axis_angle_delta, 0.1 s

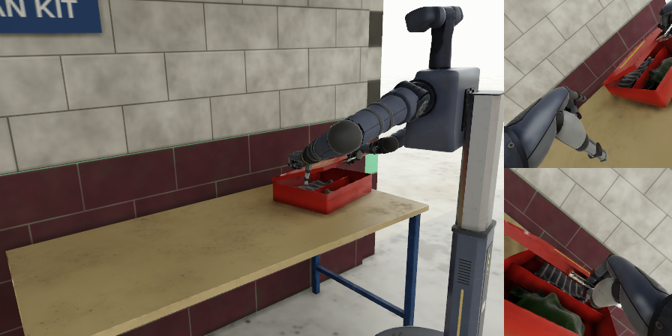R 483 -190 211, 55 -2 -83, 83 -4 56, 0, tips 14 40 124, 19 46 124, 4 42 121, -12 45 120, -27 49 109. L 468 238 257, 38 -23 -90, -76 47 -44, 72, tips 15 12 123, 15 -105 124, 7 -44 74, -10 -40 67, -21 -39 60. Base. Camera -426 1528 697, 64 -72 -25, -75 -66 -4

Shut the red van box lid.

right position: 2.1 -0.2 -0.4; rotation: -0.51 0.84 -0.19 0.5; thumb: 0.5 3.0 -1.4; index: 0.0 -1.4 -0.7; middle: 0.0 0.1 0.0; ring: 0.0 0.0 0.0; little: -0.1 0.0 0.0
left position: 0.1 0.0 -0.1; rotation: 0.07 1.00 0.02 0.1; gripper: 7.2; thumb: 0.0 -0.1 0.0; index: 0.0 0.0 0.0; middle: 0.0 0.0 0.0; ring: 0.0 0.0 0.0; little: 0.0 0.0 0.0
